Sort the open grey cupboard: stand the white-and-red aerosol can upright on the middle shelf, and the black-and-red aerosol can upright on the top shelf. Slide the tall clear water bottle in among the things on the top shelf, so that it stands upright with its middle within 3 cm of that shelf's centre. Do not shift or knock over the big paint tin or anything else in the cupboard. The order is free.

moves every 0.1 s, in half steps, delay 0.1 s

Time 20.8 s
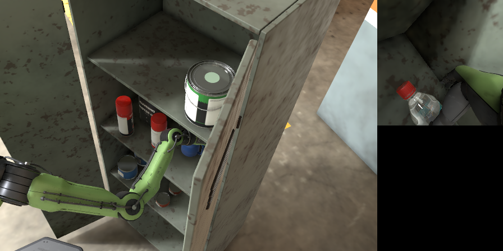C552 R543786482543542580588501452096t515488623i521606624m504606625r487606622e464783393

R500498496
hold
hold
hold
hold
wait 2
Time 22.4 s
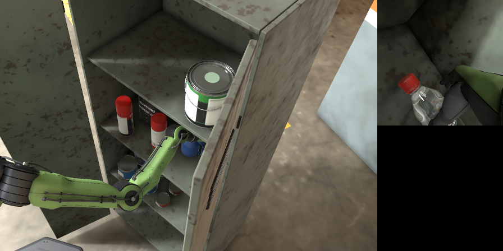C552 R548791490539546580589503455096t515490624i521603625m504604625r487605622e462784403

R518516529496488496500
R511512519498492494500
R507508514500494496500
R504504508
hold
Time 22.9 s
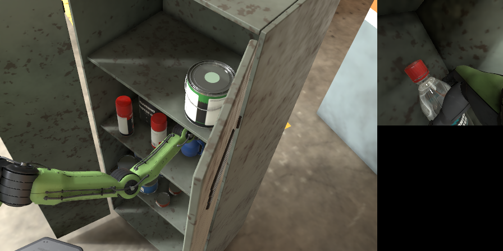C552 R551795497533547582593499463096t515490624i521603625m504604625r487605622e460782414

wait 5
R498498500
hold
hold
hold
Rt500507501i500497500m500495500r500496500
Ri500497500
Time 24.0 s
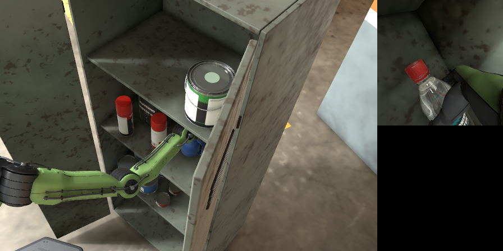C552 R551795497533547582593499462096t515490624i521602625m504604625r487605622e460782414

Rt500506500i500498500m500495500r500496500
Rt500504500i500505499m500495500r500496500
Rt500504500i500507498m500495500r500496500
Rt500505500m500495500r500496500
Rm500495500r500495500
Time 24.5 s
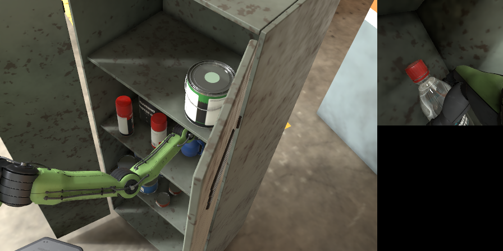C552 R551795497533547582593499462082t515501625i521601626m504595625r487597622e460782414

Rt500504500m500495500r500495500
Rt500504500m500495500r500495500
Rt500505500m500499500r500495500
Rt500508500i500497501m500498500r500500499
Rt501525498i500487503m500492499r500502500
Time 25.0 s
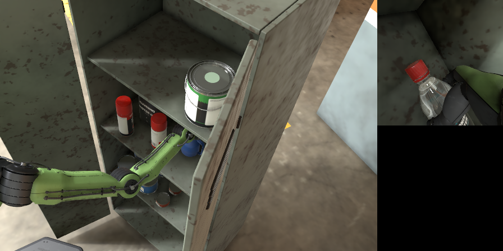C552 R551795497533547582593499463076t515505624i521601626m504591625r487590621e460782414

Rt502541492i499477503m500486498
Rt503543490i499477502m500483498
R500494498t503544488i500479501m500479497r500498500
R502480494500502500500i500479500m500478497r500495500
R503468478498506498500
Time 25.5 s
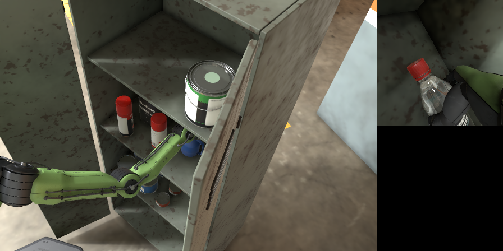C552 R551795496534547582593499462065t516511624i520591627m504591625r487591622e460782414

R503458454498510496500t504543488i500482500m501477497r500493500
R500456424496516494500
R495460402494520494500
R482466395492522494500
R466474396490524493500
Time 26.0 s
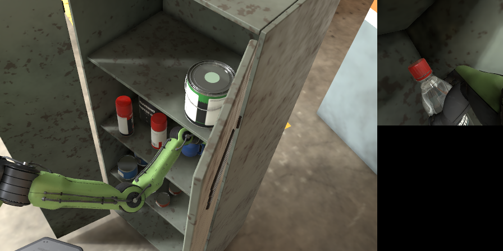C552 R552786479546549574587495450064t515511625i519589627m503590625r487589622e465782400

R443480407490524493500
R419488420491522490500
R401496443494516492500
R390502466498508494500
R385506488502498496500
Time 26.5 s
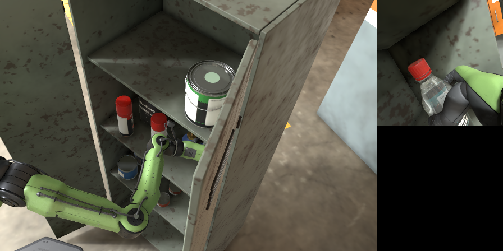C552 R532784457562549561575484436064t515511625i519589627m503590625r487589622e471767372

R384508502504488500500
R385510512504480502500
R387510520504474506500
R389508524502468506500
R391506528502464508500
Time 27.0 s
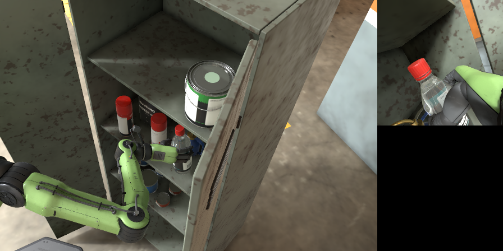C552 R505786460551547572584488448064t515511625i519589627m503590625r487589622e472759368

R394504532500462508500
R400502532500460508500t502544487i501484500r500494500
R408500533500460508500
R416498535498460508500e509452520
R420498534498460508500e505474512
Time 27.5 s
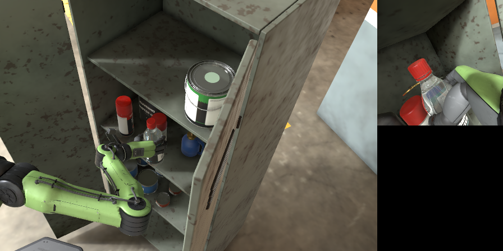C552 R478787468520549585598494480063t515511624i520589627m503590625r487589622e474749369

R424494536498460506500e503482510
R428492536500460506500e502490508
R430486536502458504500e503478512
R432482534502460502500e503472514
R434478532502460502500
